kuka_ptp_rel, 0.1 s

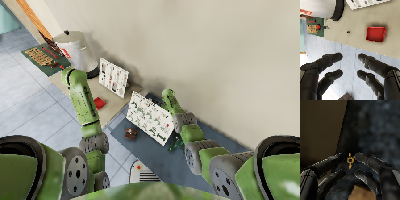R joints -6 24 30 20 33 -97 54, 552 -129 40, -13 5 -99, 94 -32 -14, 18, tips 18 -17 147, 18 17 147, -18 17 147, -18 -17 147. L joints 20 -14 72 72 14 -109 63, 551 463 409, 45 55 -71, -38 -60 -71, 28, tips 18 22 147, 18 -22 147, -18 -22 147, -18 22 147. Torso joints 810. Base. Head 0 54. Camera 107 1 887, 58 0 -81, 0 -100 0

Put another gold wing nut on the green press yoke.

R: PTP_REL {A1 -0.01, A2 0.66, A3 -1.26, A4 -0.21, A5 -0.43, A6 1.07, A7 -0.49}
R: GRIP(8.1)
R: SET_thumb({thumb_x 0.0, thumb_y 1.3, thumb_z 0.0})
R: SET_index({index_x 0.0, index_y -1.1, index_z 0.0})
R: SET_middle({middle_x 0.0, middle_y -1.1, middle_z 0.0})
R: SET_ring({ring_x 0.0, ring_y 1.1, ring_z 0.0})
L: PTP_REL {A1 0.01, A2 -0.05, A3 0.02, A4 0.06, A5 0.02, A6 -0.02, A7 0.00}
L: GRIP(27.4)
